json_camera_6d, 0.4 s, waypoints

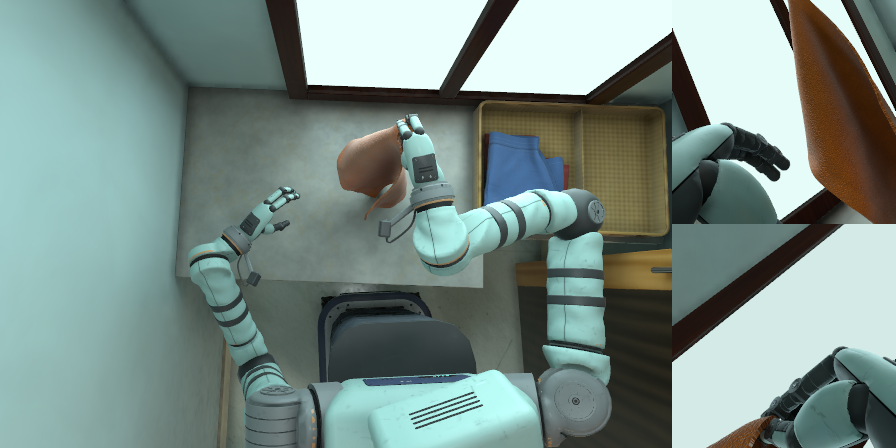R 107 -156 775, -14 -68 72, -13 -71 -69, 0, tips 13 32 105, 18 40 105, 4 38 105. L -98 -30 1046, 65 -23 72, -29 80 52, 60, tips 12 -3 104, 17 -76 105, 4 -75 106. Base. Camera 1989, 0 -11 -99
{"right": {"position": [0.107, -0.156, 0.775], "rotation": [-0.983, 0.185, -0.012, -0.125, -0.708, -0.695], "gripper": 0.000, "thumb": [0.013, 0.032, 0.105], "index": [0.018, 0.040, 0.105], "middle": [0.004, 0.038, 0.105]}, "left": {"position": [-0.098, -0.030, 1.046], "rotation": [0.699, 0.551, -0.456, -0.295, 0.803, 0.518], "gripper": 0.060, "thumb": [0.012, -0.003, 0.104], "index": [0.017, -0.076, 0.105], "middle": [0.004, -0.075, 0.106]}, "base": [0.000, 0.000, 0.000]}

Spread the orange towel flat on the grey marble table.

{"right": {"position": [0.102, -0.166, 0.774], "rotation": [-0.992, 0.122, -0.005, -0.082, -0.694, -0.715], "gripper": 0.000, "thumb": [0.017, 0.066, 0.085], "index": [0.015, 0.018, 0.091], "middle": [0.005, 0.026, 0.098]}, "left": {"position": [-0.093, -0.030, 1.057], "rotation": [0.702, 0.419, -0.575, -0.117, 0.865, 0.487], "gripper": 0.061, "thumb": [0.012, -0.003, 0.104], "index": [0.017, -0.076, 0.105], "middle": [0.004, -0.076, 0.106]}, "base": [0.000, 0.000, 0.000]}
